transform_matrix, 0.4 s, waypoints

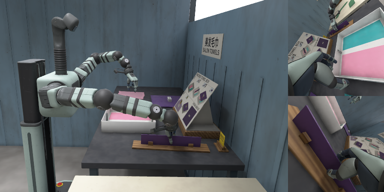R 658 -246 839, 21 12 -97, 5 99 13, 22, tips 13 22 105, 20 56 105, 5 56 105, -9 34 56. L 449 245 976, 0 0 -100, -65 76 0, 39, tips 13 -4 105, 13 -75 105, 5 -37 62, -9 -34 56. Base. Camera 482 -1243 1329, 3 97 -26, 100 -3 3
right matrix: -0.977 0.051 0.207 0.658 0.077 0.990 0.117 -0.246 -0.199 0.130 -0.971 0.839; gripper: 0.022; thumb: 0.013 0.022 0.105; index: 0.020 0.056 0.105; middle: 0.005 0.056 0.105; ring: -0.009 0.034 0.056
left matrix: -0.761 -0.649 0.003 0.449 -0.649 0.761 -0.004 0.245 0.001 -0.005 -1.000 0.976; gripper: 0.039; thumb: 0.013 -0.004 0.105; index: 0.013 -0.075 0.105; middle: 0.005 -0.037 0.062; ring: -0.009 -0.034 0.056
base: 0.000 0.000 0.000

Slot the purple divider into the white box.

right matrix: -0.976 0.055 0.209 0.658 0.081 0.990 0.117 -0.246 -0.200 0.131 -0.971 0.839; gripper: 0.018; thumb: 0.013 0.026 0.105; index: 0.020 0.052 0.105; middle: 0.005 0.052 0.105; ring: -0.009 0.035 0.055
left matrix: -0.757 -0.654 0.003 0.449 -0.654 0.757 -0.003 0.245 0.000 -0.004 -1.000 0.976; thumb: 0.013 -0.004 0.104
